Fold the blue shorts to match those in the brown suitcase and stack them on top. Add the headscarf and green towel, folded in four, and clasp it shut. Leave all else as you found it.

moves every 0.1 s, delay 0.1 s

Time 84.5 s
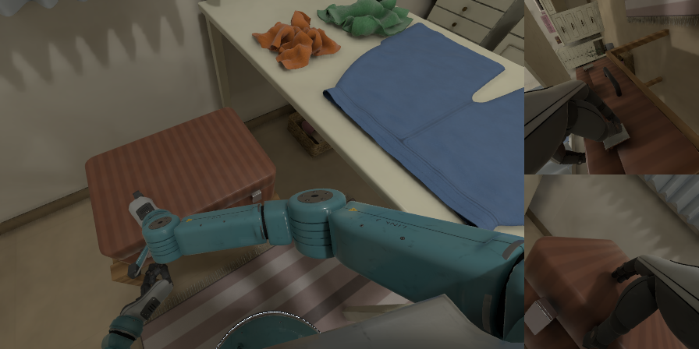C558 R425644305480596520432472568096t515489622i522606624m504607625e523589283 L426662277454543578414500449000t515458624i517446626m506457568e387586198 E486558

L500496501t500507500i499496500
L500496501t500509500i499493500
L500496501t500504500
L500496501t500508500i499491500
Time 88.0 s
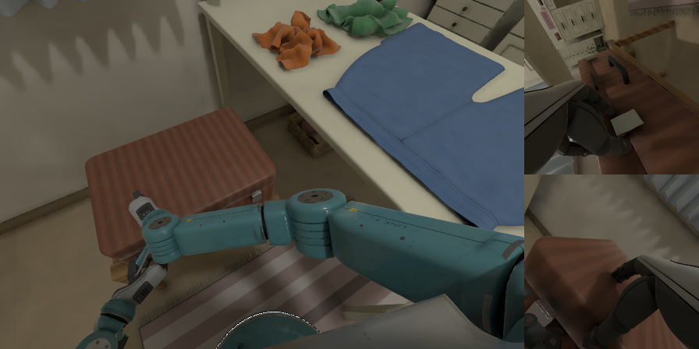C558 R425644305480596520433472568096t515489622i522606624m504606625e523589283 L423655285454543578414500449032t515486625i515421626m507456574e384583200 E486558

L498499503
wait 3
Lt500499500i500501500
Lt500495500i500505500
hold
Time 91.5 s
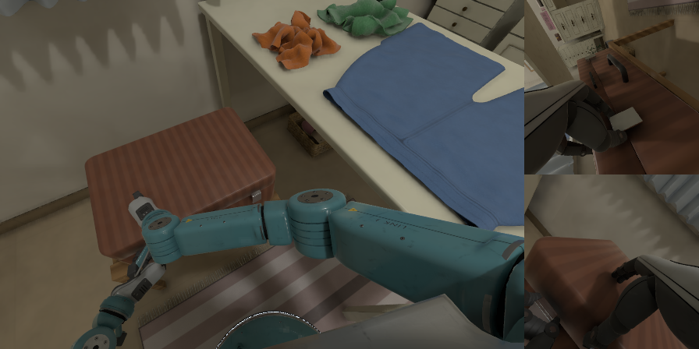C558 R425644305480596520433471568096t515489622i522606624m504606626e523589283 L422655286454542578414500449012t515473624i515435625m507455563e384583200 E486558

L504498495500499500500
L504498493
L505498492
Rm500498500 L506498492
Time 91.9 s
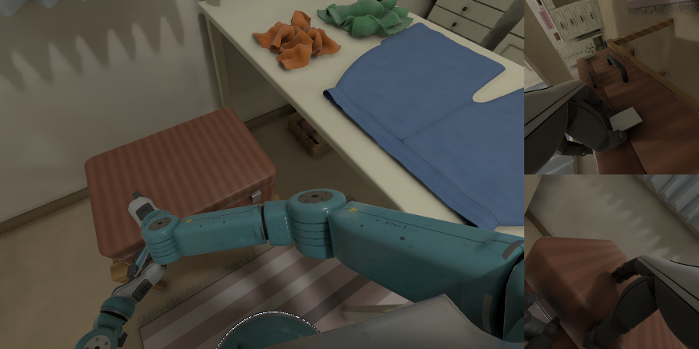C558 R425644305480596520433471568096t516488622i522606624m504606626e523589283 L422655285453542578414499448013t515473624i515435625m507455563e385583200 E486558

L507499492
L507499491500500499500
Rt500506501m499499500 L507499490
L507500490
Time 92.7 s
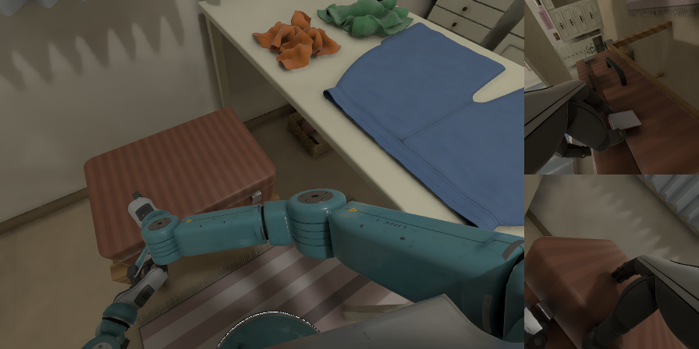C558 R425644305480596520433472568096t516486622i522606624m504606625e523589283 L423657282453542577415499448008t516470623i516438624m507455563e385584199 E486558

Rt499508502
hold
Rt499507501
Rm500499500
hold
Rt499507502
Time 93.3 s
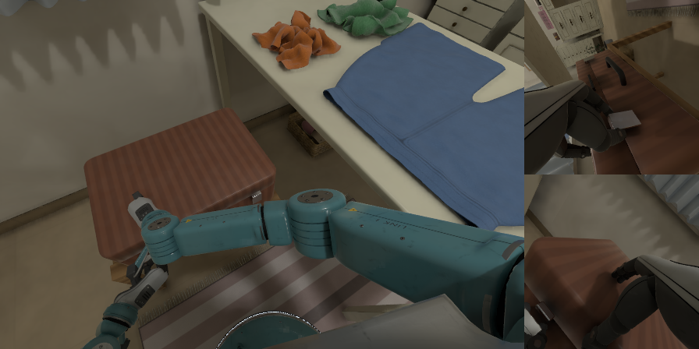C558 R425644305480596520433472568096t515486622i522606624m504607625e523589283 L423657282453542577415499448008t516470623i516438624m507455563e386584199 E486558

hold
hold
hold
Rt498508501m500499500
Rt498507501
hold
Rt498507501
Rt498507502
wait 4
Rt498508501
Rm501498501 Lt503468485
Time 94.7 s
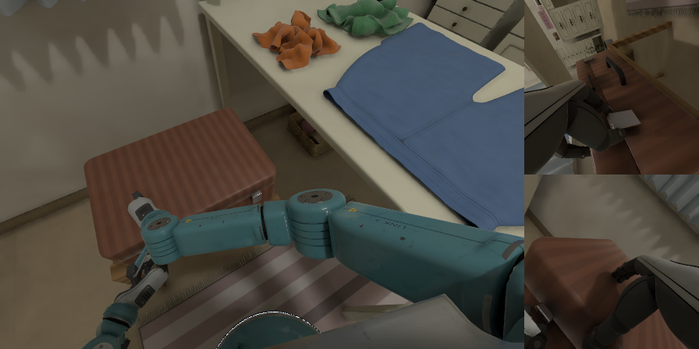C558 R425644304480596519433472569096t515486622i522606624m504607625e523589283 L423657282453542577415499448007t517469623i516438624m507455563e386584199 E486558

hold
hold
Rt498506501
hold
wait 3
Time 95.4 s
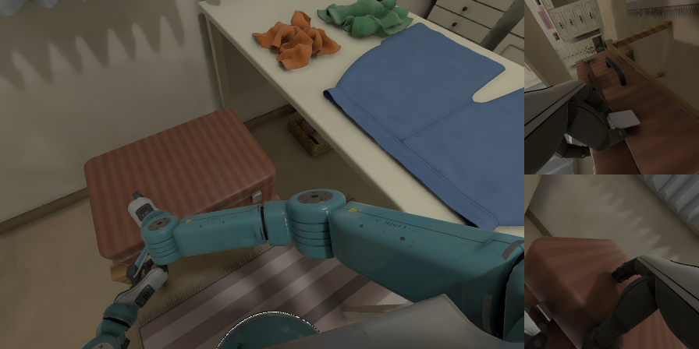C558 R425644305480596520433472569096t515486621i522606624m504607625e523589283 L423657282453542577415499448006t517469623i516439624m507455563e386584199 E486558

L505495496
Rm501497501 L505497495501501498500
L506498494501502498500
L506499494
L506499494
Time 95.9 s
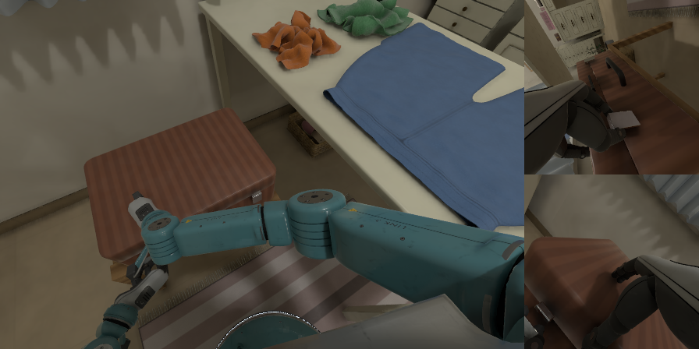C558 R425644305480596520433472569096t515486621i522606624m504607625e523589283 L424657282454542578414500449006t517468623i516440623m507455563e386584199 E486558

L506500493
L507500493
L507500493i506529485
L507500492
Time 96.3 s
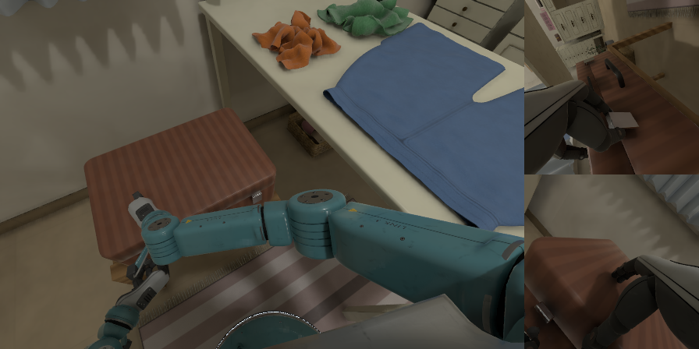C558 R425644305480596520433472569096t515486621i522606624m504607625e523589283 L424659281453542578414500449004t517467622i516442623m507455563e387585199 E486558

L507500492
L507500491
L507500491
Rm500497500 L508501491
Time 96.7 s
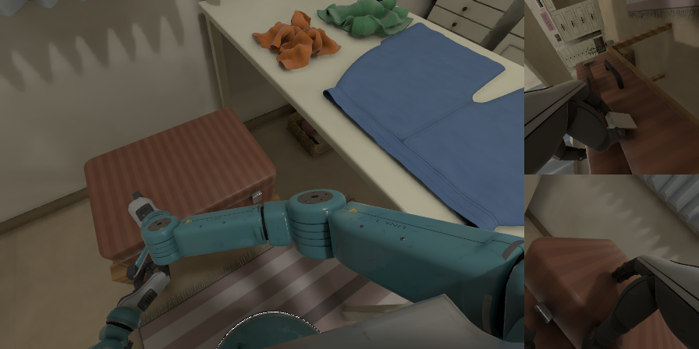C558 R425644304480596520433472569096t515486621i522606624m504606625e523589283 L424659281453542578414500449003t516467622i516442623m507455563e387586199 E486558

L508501491
L507501491
L507502492
L507503491
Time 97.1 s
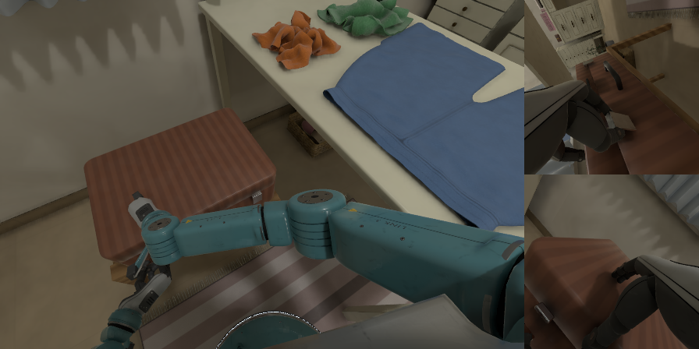C558 R425644304480596520433472569096t515486621i522606624m504606625e523589283 L425661280454541578414501449003t516467622i516442622m507455563e388586199 E486558

Rm500497501 L507503491
L507502492
L507501492
hold
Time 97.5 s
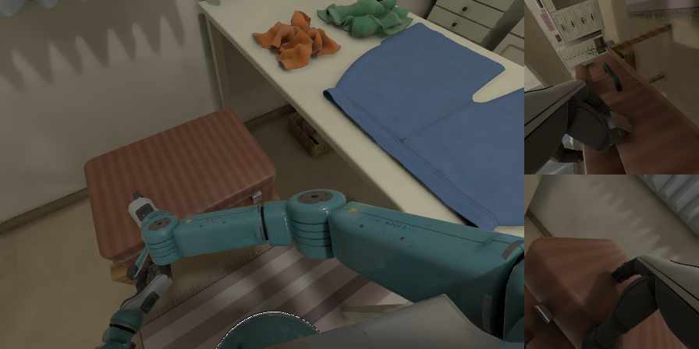C558 R425644304480596520433472569096t515486621i522606624m504606625e523589283 L425661280454541578414501449003t515467622i516443622m507455563e388587199 E486558

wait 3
Rt497507501
hold
hold
Rm501498501
hold
hold
L505500494
Rm500498501 L504500496
L504500497i505526487
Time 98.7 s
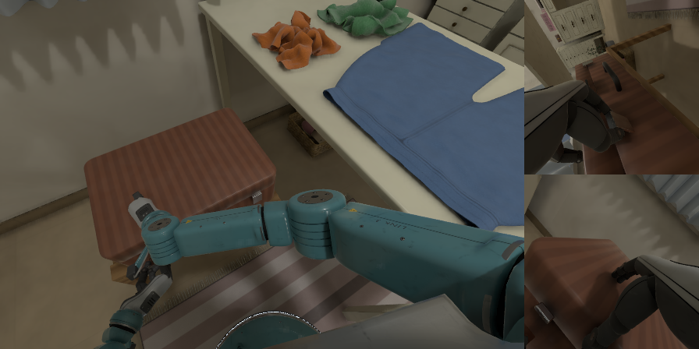C558 R425644305480596520433472569096t515486621i522606624m504606625e523589283 L425661280454541578414501449002t516467622i516443622m507455563e388587199 E486558

hold
L504500496
Rt498507501
hold
Rm501498501
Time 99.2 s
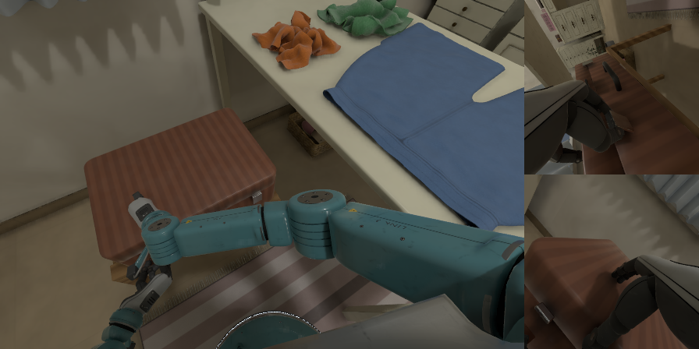C558 R425644304480596520433472569096t515486621i522606624m504606626e523589283 L425661280454542578414501449001t516466621i517444622m507455563e388587199 E486558

L500500500500500500500
hold
hold
Lt503478490i504522489
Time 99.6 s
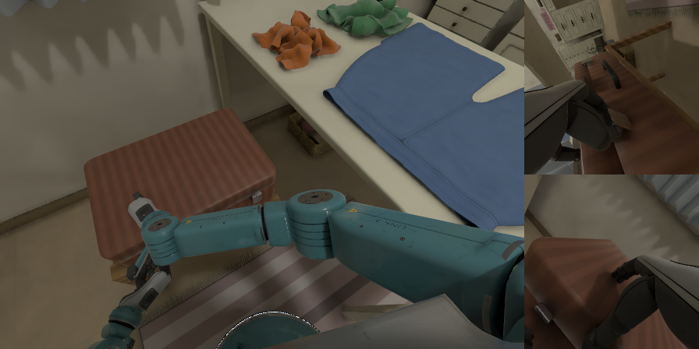C558 R425644304480596520433471569096t515486621i522606624m504606626e523589283 L424662282453541578414501449000t517461620i518447621m507455563e388587199 E486558

Lt503480492i504520490
Lt501490497i501509497
Rm500498500 Lt500500499i501500500
Lt500500499i500499500
Lt500500499
Lt500500499i500500499
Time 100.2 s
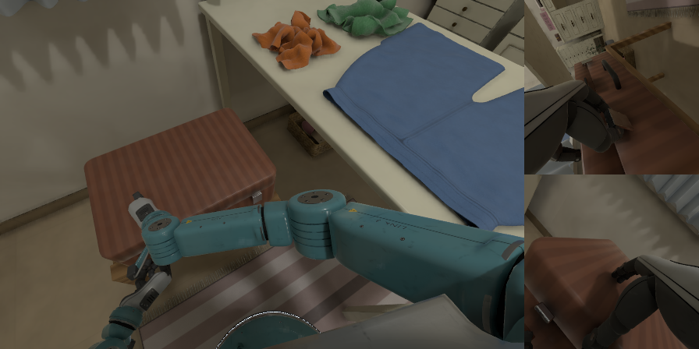C558 R425644305480596520433472569096t515486621i522606624m504606625e523589283 L424661281454541578414501449001t516465620i517443622m507455563e388587199 E486558

Lt500501500i500498500
Lt500513502i500486502m500500502
Lt499524503i499474503m500502507
Lt499528503i499474503m500501509
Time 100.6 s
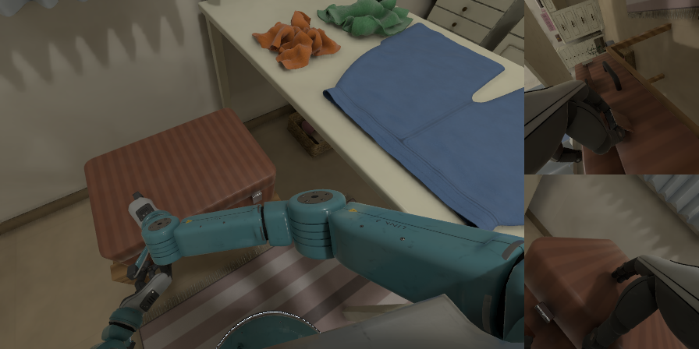C558 R425644305480596520433472569096t515487621i522606624m504607625e523589283 L425661281454542578414501449018t516476622i517430624m507456565e388587199 E486558

Lt499515502i499486502m499501507
Lt500504501i499497501m499500505
Lt500497500i499502500
hold
hold
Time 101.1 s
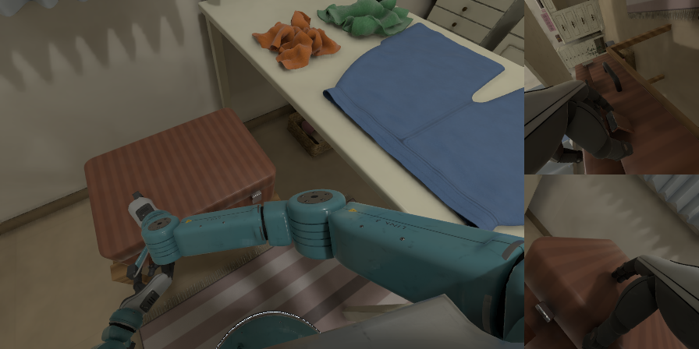C558 R425644305480596520433472569096t515487621i522606624m504607625e523589283 L425661281454542578414501449037t515489624i515418625m506457574e388587199 E486558

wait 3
Rm501496501 L506496491499500500500
L513491481498500500500
L514489479t500495500i501505500
L513489483t500498500i500501500
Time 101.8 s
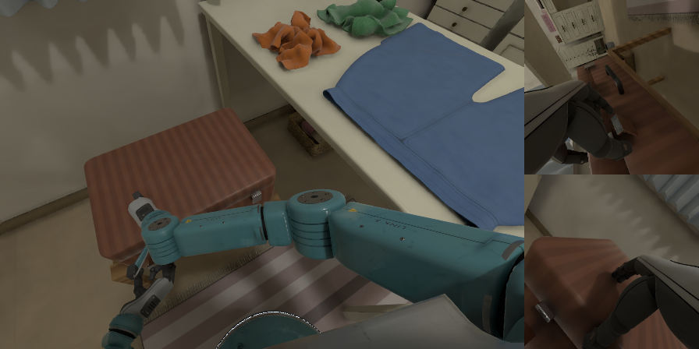C558 R425644305480596520433472569096t515487621i522606624m504607625e523589283 L427660277454543578414500449037t515489624i515418625m506457574e387586197 E486558

L515490488t500494500i500506500
Rm500496501 L519491493t500501500i500499500
L521490496
L520490496t500502500i500498500
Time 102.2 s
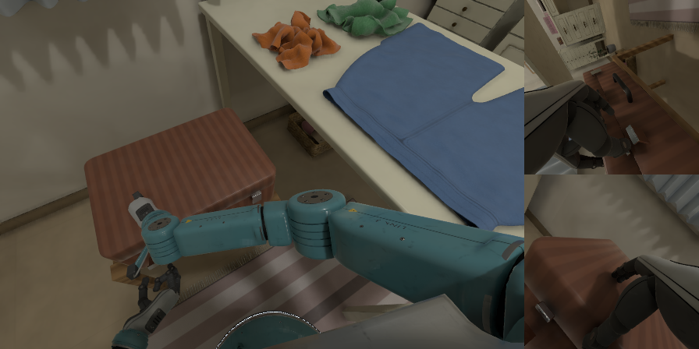C558 R425644305480596520433472569096t515487621i522606624m504607625e523589283 L435655271454543578414500449031t515485624i515421625m506457574e389586193 E486558

L520490497
Rm500496500 L520491497
L512494498
L504498499
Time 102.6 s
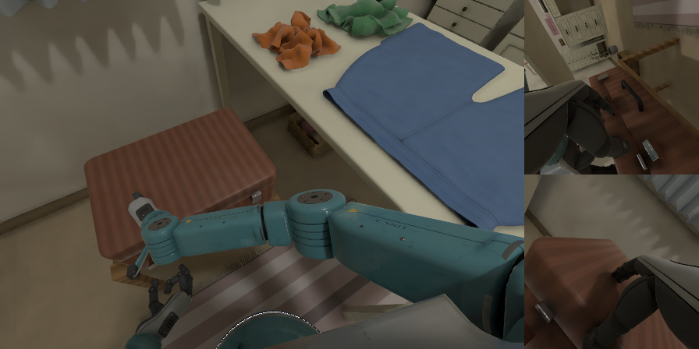C558 R425644305480596520433472569096t515487621i522606624m504607625e523589283 L443651269454543578414500449033t515487624i515420625m506457574e391588191 E486558

Rm500496501
hold
Rt497506501
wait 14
Rm499496501
hold
hold
hold
hold
hold
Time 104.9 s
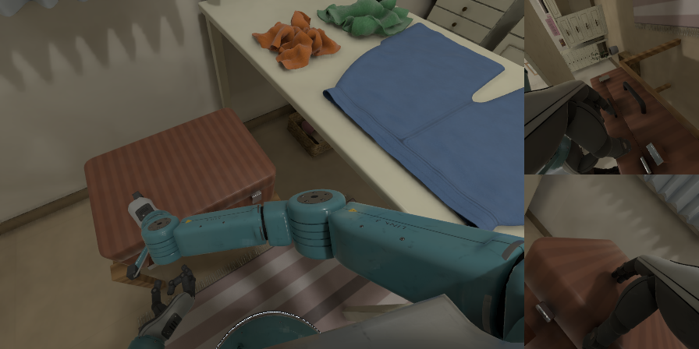C558 R424644305480596520433472568096t515487622i522606624m504606626e523589283 L444650269454543578414500449033t515487624i515420625m506457574e391588191 E486558

Rm500497501
hold
hold
hold
Rm501497501
hold
hold
Rm500497500
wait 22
Re498493507
Rm501497501e495484515
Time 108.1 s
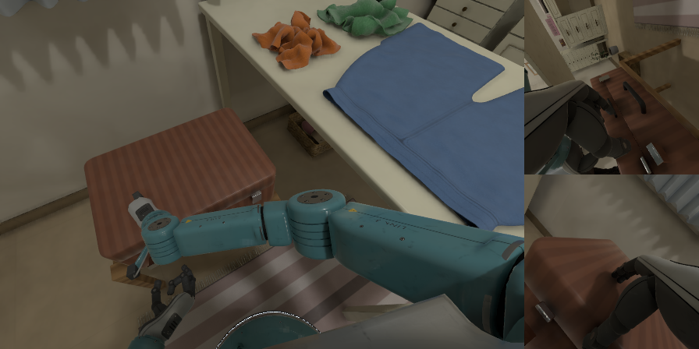C558 R424644305480596520433472569096t515487622i522606624m504607625e522588284 L444650269454543578414500449033t515487624i515420625m506457574e391588191 E486558

Re492477518
Re490475517
Re488474514
Re487473512
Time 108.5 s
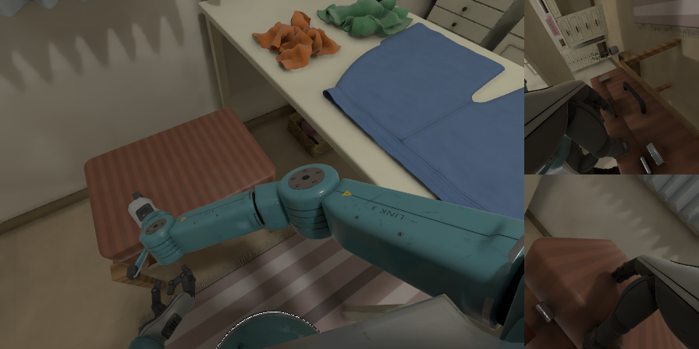C558 R424644305480596520433472569096t515487622i522606624m504606625e519579290 L444650269454543578414500449033t515487624i515420625m506457574e391588191 E486558

Re486472509
R500500503e485472506
Re484473503
Re488481502
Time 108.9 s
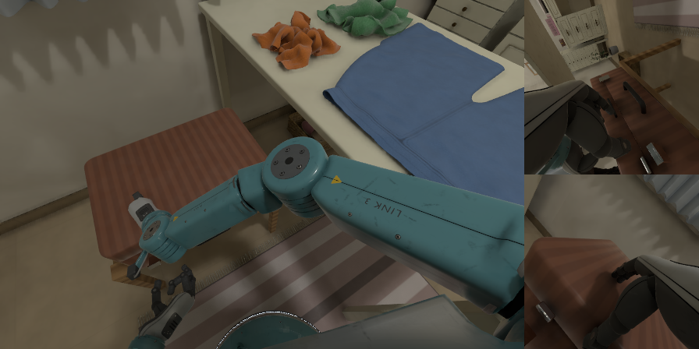C558 R424644305480596520433472569096t515487622i522606624m504606625e514570293 L444650269454543578414500449033t515487624i515420625m506457574e391588191 E486558

Rm500497501
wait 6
Rm500496500
hold
R501498502 L504501503
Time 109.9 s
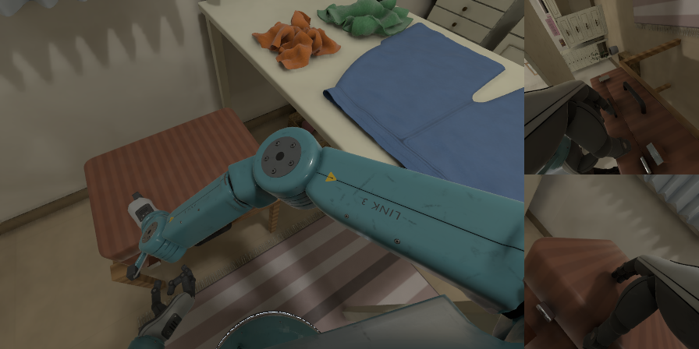C558 R424644304480596520433472568096t515487622i522606624m504606626e511566293 L444650269454543578414500449033t515487624i515420625m506457574e391588191 E486558

R504489498500500499500e505495507 L514502509
R507483497500500498500e511495512 L524502515
R513487502t499503500m500502500e518500515 L528501517
R518495508t501500501m500503500e523506515 L527501518
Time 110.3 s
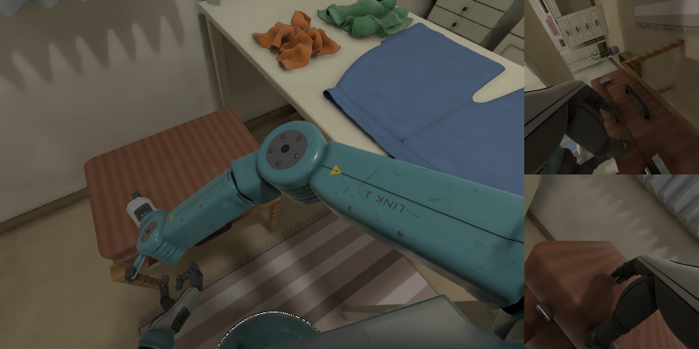C558 R426640303481596520433472568096t513491622i522606624m504603626e513564295 L449651273454543578414500449033t515487624i515420625m506457574e396592193 E486558

R520499512t502496501e525508514 L527500519
R520500512m500502500e526509512 L528500519
R520500512t502497500e526509510 L527500518
R520500512t501499500e526509509 L527500518
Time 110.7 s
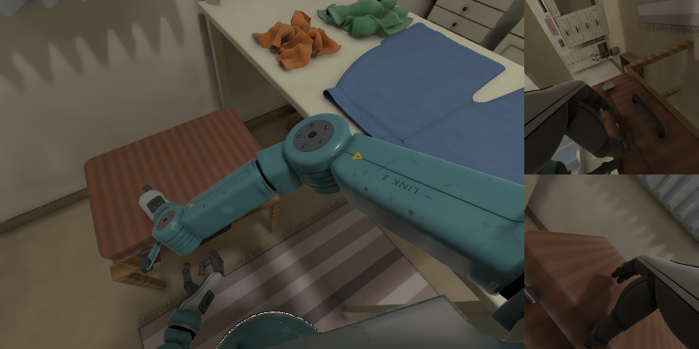C558 R434639308481596520432473568096t514489623i522606624m504606626e523567301 L461651280454543578414500449033t515487624i515420625m506457574e405600197 E486558

R519500513e526510507 L527500519
R519500512e526509507 L527500519
R520499512e523503507 L527500518
R520500512e521498508 L527500519
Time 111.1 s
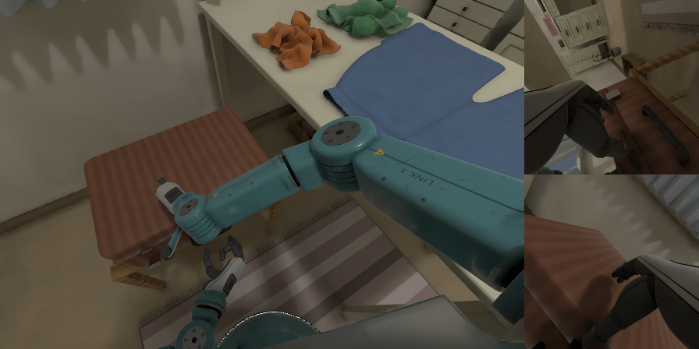C558 R444638313481596520432473568096t515488623i522606624m504606626e537572305 L474651290454543578414500449033t515487624i515420625m506457574e418608204 E486558

R519500513e519496508 L527500519
R520500512e519496508 L527500519
R520499512e520495507 L527500518
R519500512e519496506 L526499519
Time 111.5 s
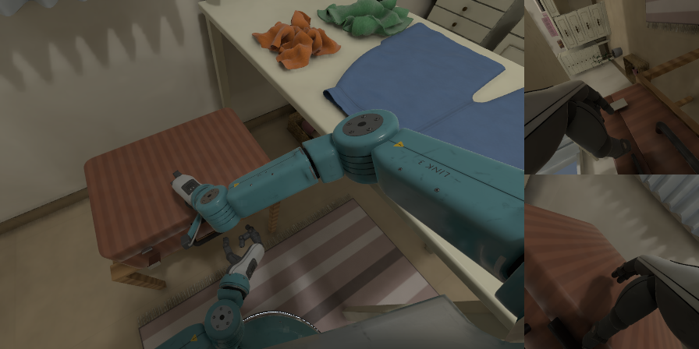C558 R451638318481596520432473568096t515488623i522606624m504606626e543570308 L484651297454543578414500449033t515487624i515420625m506457574e427611210 E486558

R517502511e517497505 L525500520
R514503509e514498503 L522500522t500499500
R508506505e507501500 L518499526
R503509501 L513497529i500501500
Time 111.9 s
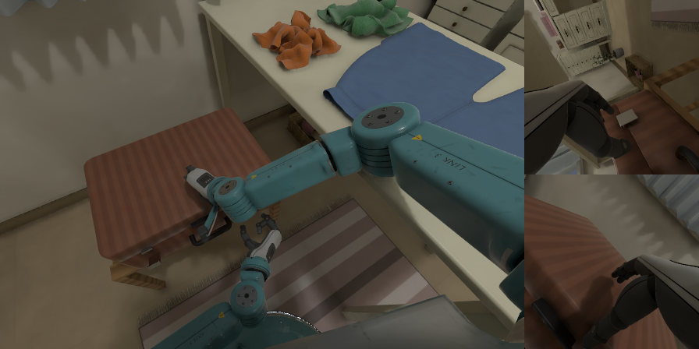C558 R459639323481596520432473568096t515488623i522606624m504606626e551569310 L496651307454543578414500449033t515486624i515420625m506457574e440612220 E486558

R500511499 L511498531
R499510499 L510498527
L506499515
hold
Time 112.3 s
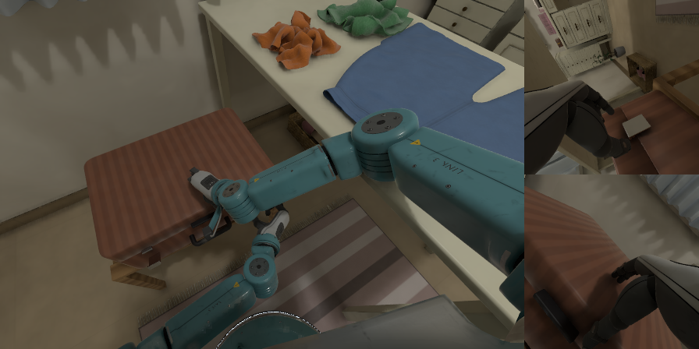C558 R459643323481596520432473568096t515488623i522606624m504606626e550572309 L500650318454543578414500449032t515486624i515421625m506457574e445611227 E486558

R500500500
hold
Re499496502 L500500500
Re493487506
Re487478508 Le498499503
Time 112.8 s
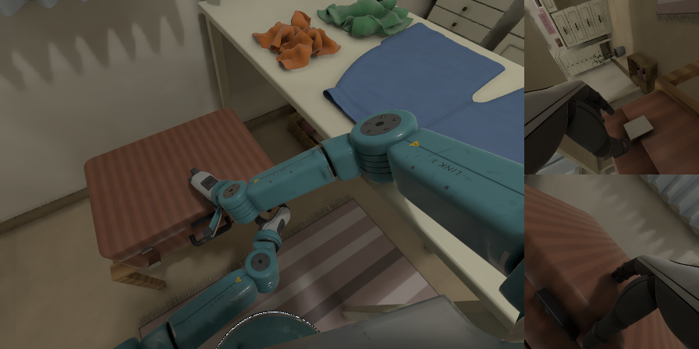C558 R459643323481596520432473568096t515488623i522606624m504606626e550571309 L501650319454543578414500449032t515486624i515421625m506457574e445611228 E486558

Re483475507
Re482475506
Re481476504
hold
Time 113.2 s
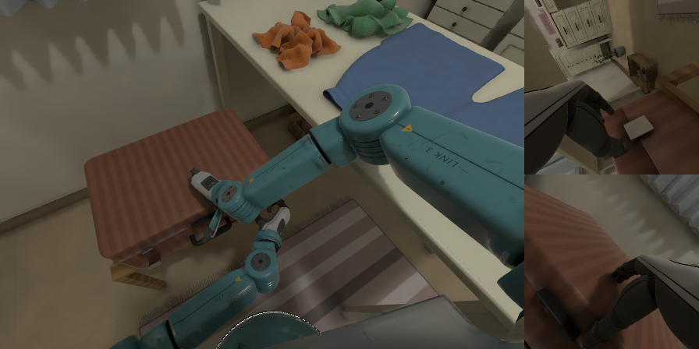C558 R459643323481596520432473568096t515488623i522606624m504606626e541559312 L501650319454543578414500449032t515486624i515421625m506457574e445611229 E486558

hold
Re498497500
hold
hold
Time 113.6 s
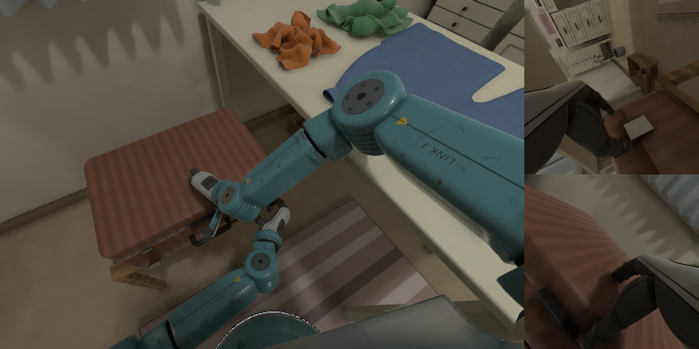C558 R459643323481596520432473568096t515488623i522606624m504606626e540558312 L501650319454543578414500449032t515486624i515421625m506457574e445611229 E486558

hold
L499501502
R500500501e504504500 L498502504
Re506506500 L497502505
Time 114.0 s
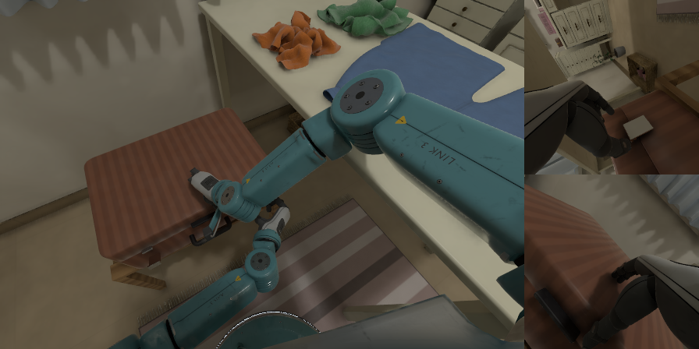C558 R459643323481596520432473568096t515488623i522606624m504606626e540558312 L500651320454543578414500449032t515486624i515421625m506457574e445611229 E486558

R500501501 L497502505
Re504505500 L497503504
R499500501 L497503504
R499500501500500501500e505505499 L497503505
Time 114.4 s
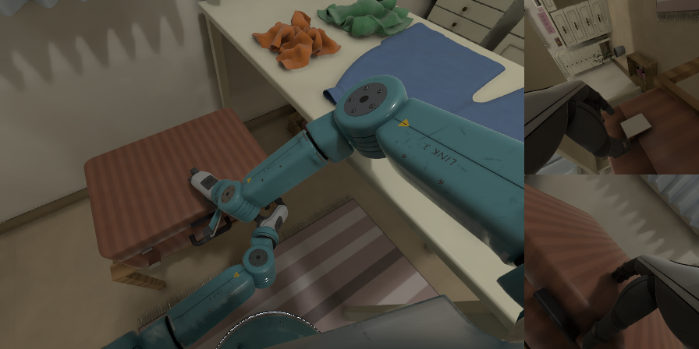C558 R459643323481596520432473568096t515487623i522606624m504606626e542560312 L499651322454543578414500449032t515486624i515421625m506457574e445610230 E486558

Re506506499 L497502505
R500501501 L498502504
Re504505499 L498503504
R499500501 L497502505500500501500
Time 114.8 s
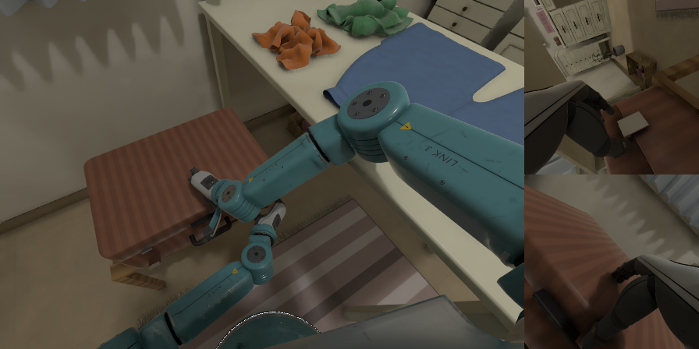C558 R459643324481596520432473568096t515487623i522606624m504606626e544563311 L498653324454543578414500449032t515486624i515421625m506457574e445610232 E486558

Rt500502501e504506498 L497502505
R499501501 L498503504
R500501502e505506499 L498503504
Rt500503501e505506499 L497502505
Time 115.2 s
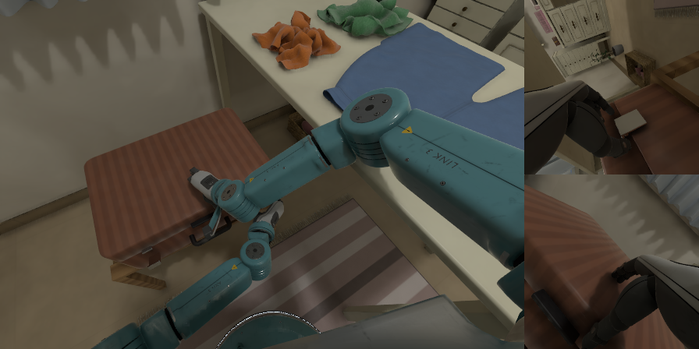C558 R458644324481596520432472568096t515486623i522606624m504606626e545565311 L497654326454543578414499449032t515486624i515421625m506457574e445610233 E486558

L497502505
R499501502e503505498 L497502505
R499501502500499500500t500504501e503505498 L498502504
R500500500500500500500 L500500500
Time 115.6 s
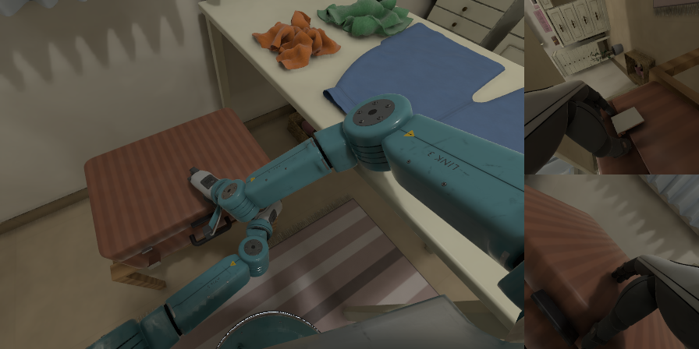C558 R458644324481596520432473568096t516486622i522606624m504607626e546566311 L496654328454543578414499449032t515486624i515421625m506457574e444609234 E486558

hold
Rt499504501
hold
Rt499504501
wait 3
R500500501 Lt500496500i500504500
Lt500495500i500505500
Rm500499499 Li500505500
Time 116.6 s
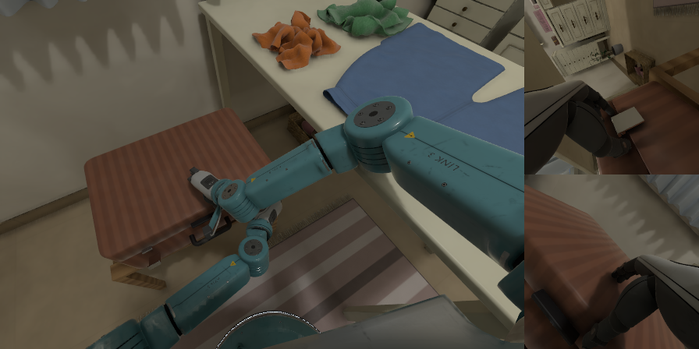C558 R458644324481596520432473568096t515488623i522606624m504607626e547567310 L496654327454543578414499449031t515485624i515422625m506457574e444609234 E486558

Lt500496500i500505500
Rt499505501 Lt500497500i500505500
Lt500497500i500505500
Rt499505501m500501501 Lt500497500i500506500
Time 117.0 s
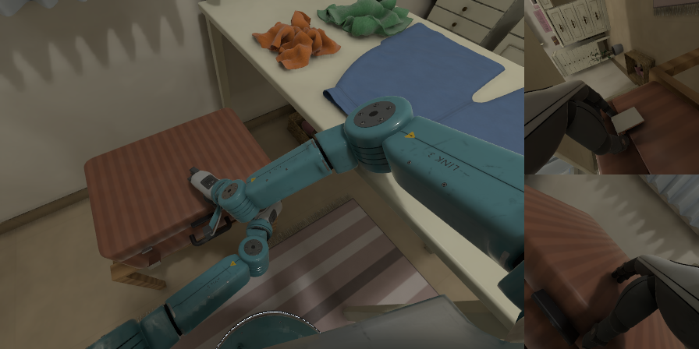C558 R458644324481596520432473568096t515488623i522606624m504606625e547567310 L496654327454543578414499449023t515480624i515428626m506457574e444609234 E486558

Rt499505500 Lt500496500i500506500
Li500506500
Lt500496500i500501499
Rm500499500 Lt500499500i500504499
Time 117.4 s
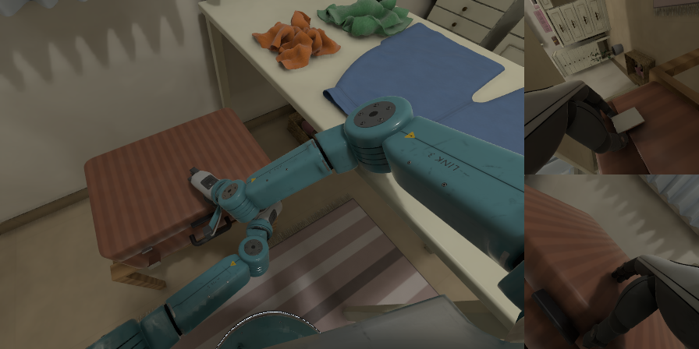C558 R459644324481596520432472568096t516489622i522606624m504607625e547567310 L496654327454543578414499449017t515477624i515432626m506457574e444609234 E486558

Rt499503501 Lt501486497i502516495m500499498
Lt502475492i504528490m500500497
Lt503469489i506533486
Rm500499500 Lm500500497
Lm500500497
Lm500500497
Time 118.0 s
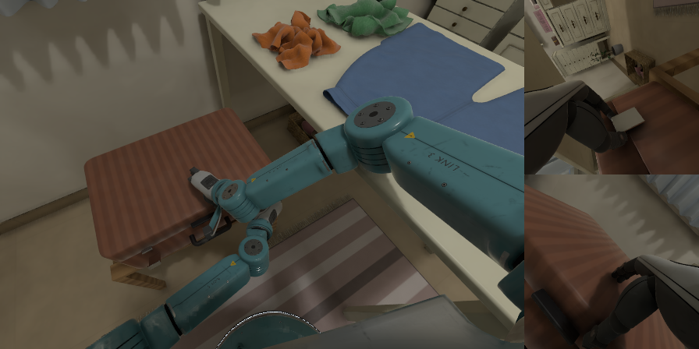C558 R458644324481596520432472568096t516488622i522606624m504607625e547567310 L496654327454543578414499449014t516474624i515434625m506457570e444609234 E486558

Rt499505501 Lm500500497
Rm499499500
Lm500500497
hold
Lm500500497
Rm500499501
hold
Rt498504501 Lt502470489m500499499
